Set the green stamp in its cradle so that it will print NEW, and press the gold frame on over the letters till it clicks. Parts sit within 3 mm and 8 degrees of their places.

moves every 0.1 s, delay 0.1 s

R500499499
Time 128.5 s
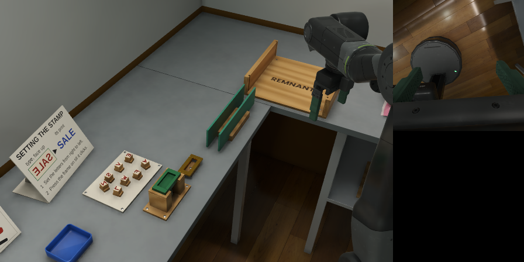C540 R588673478500600500578500563110e586587390

B505500500
B518500500
B534500500
B546500500
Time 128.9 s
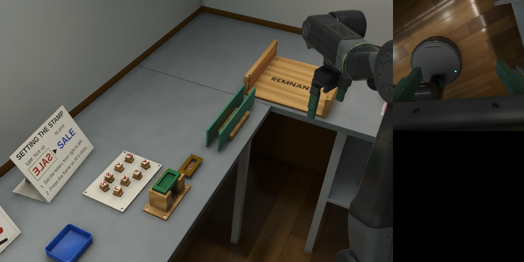C540 R584672483500600500578500563110e582587395

B550500500
B547500500
B538500500
R501499497 B524500500
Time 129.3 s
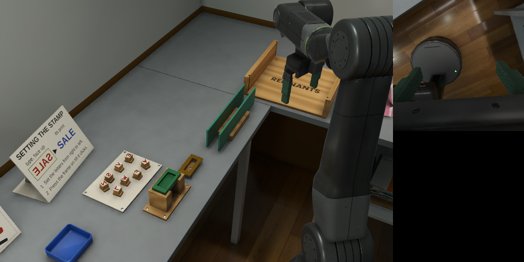C540 R571673500500600500578500563110e569587411

hold
hold
hold
hold
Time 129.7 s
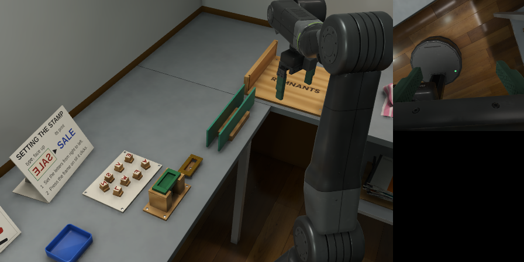C540 R570673501500600500578500563110e568587412

hold
hold
hold
R489501497500503500460
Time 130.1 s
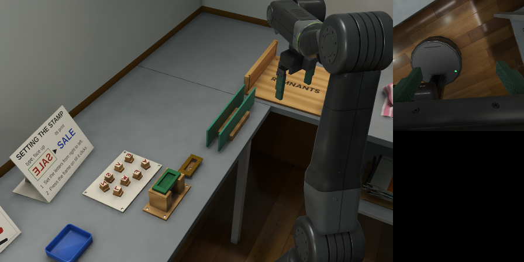C540 R570673501500600500578500563110e568587413

R476503494500506500460
R462505492500510500460
R453507490500513500500
R449510489500515500460
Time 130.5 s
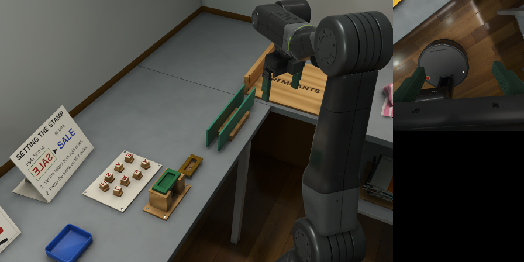C540 R555675499501600500586500551078e564587411

R450511489500516501460
R450511490500516501472
R450511490500516501500
R450511490500516501500
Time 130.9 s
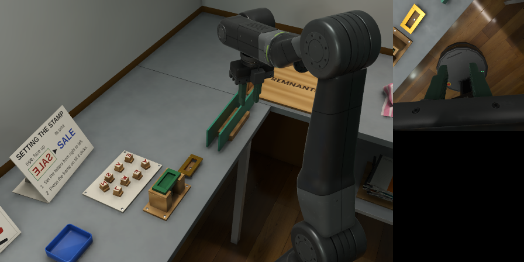C540 R532680494500600500596500529031e559588412

R451512490500516501500
R451513490500516500500
R451513489500516500500
R451513490500516501500
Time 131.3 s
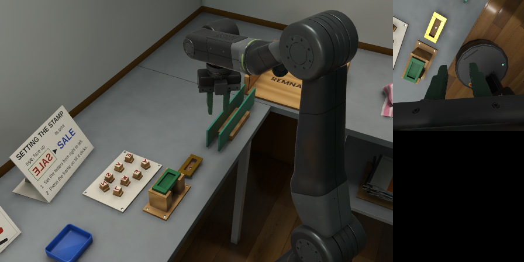C540 R511686490501600500600499504031e550590416

R452514490500517501500
R452515490500517501500
R453515490501516501500
R453515491501516501500
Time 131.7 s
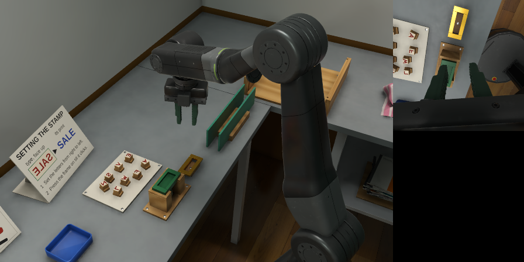C540 R489693486501600500598499479031e539594419

R453516490500516501500
R453516490500516501500
R453517490500516501500
R453518490500515500500
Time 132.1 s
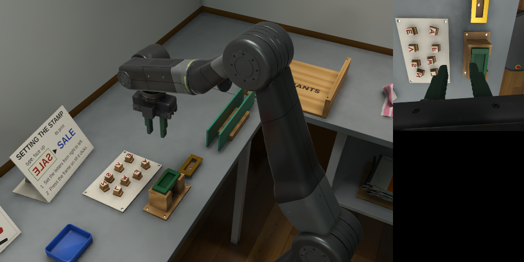C540 R468700483500600500590500456031e525601422

R453519490500515500500
R454520491500514501500
R455521491500514501500
R455523491500513501500
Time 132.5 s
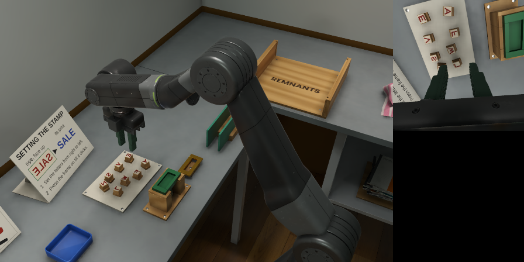C540 R447709479501600500578499437031e510611424

R455525491500511501500
R459528492500508501500
R466530493500504501500
R479527495
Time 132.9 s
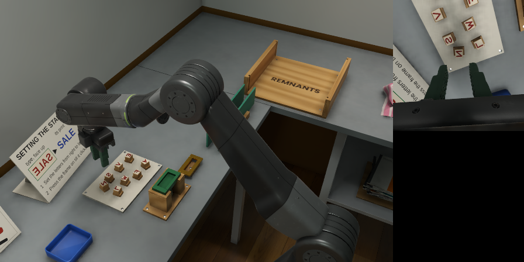C540 R429722475501600500569499428031e496624425

R492520498
R499510500
hold
hold
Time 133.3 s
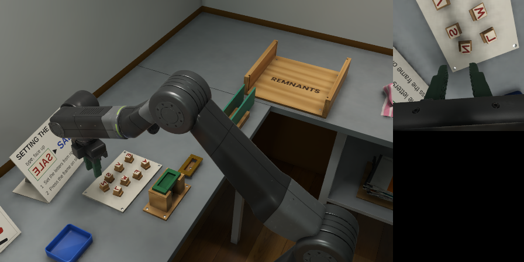C540 R426728475500600500569500428031e493628426

hold
R501499500500501500500
R503500500
R509509501
R515518502
